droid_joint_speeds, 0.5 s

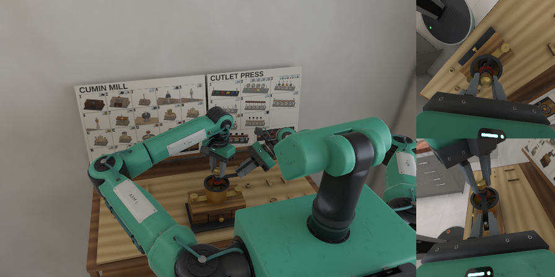R joints 82 44 -85 109 -63 44 -41, 548 -18 193, -2 82 -57, 100 3 0, 13. L joints 92 27 -80 103 -86 101 -161, 545 68 218, -1 1 -100, 84 55 0, 29. Torso joints 647. Camera -290 343 932, 80 -23 -55, -27 -96 0

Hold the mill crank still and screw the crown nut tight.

[0.00, 0.00, 0.00, 0.00, 0.00, 0.00, 0.00, 1.00, 0.00, 0.00, 0.00, 0.00, 0.00, 0.00, 0.00, 0.60, 0.000]
